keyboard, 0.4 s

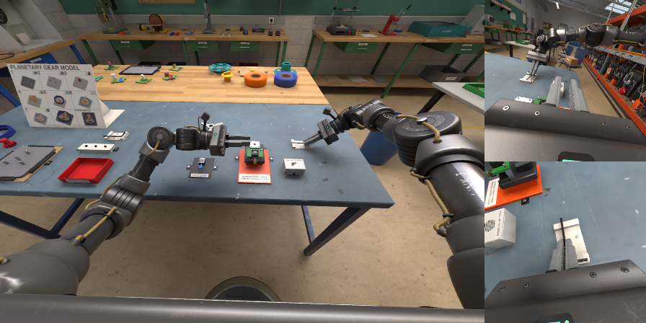R 299 494 574, -73 68 5, 7 0 100, 4. L 15 363 430, 100 0 -2, -2 0 -100, 17. Base. Head 1 48. Camera 522, 0 74 67, 100 0 0

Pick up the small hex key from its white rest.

R> a13 r63 s10 x4
